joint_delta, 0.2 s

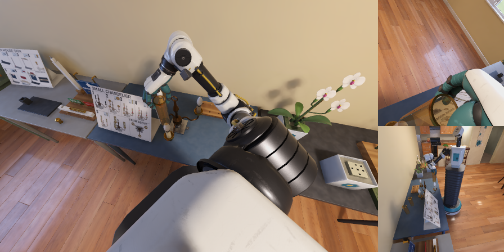R joints 23 43 131 84 -103 -18, 387 -223 1148, 0 1 -100, 38 92 1, 44, tips 15 16 124, 24 75 125, 6 76 125, -10 42 56, -22 42 51. Torso joints 458. Base. Head -44 57. Camera 41 -54 1547, 39 -37 -84, -70 -72 0

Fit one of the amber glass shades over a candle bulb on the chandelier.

R494498501495503496486t501512498i499494499m500494499r500500500l500500500 B500500500
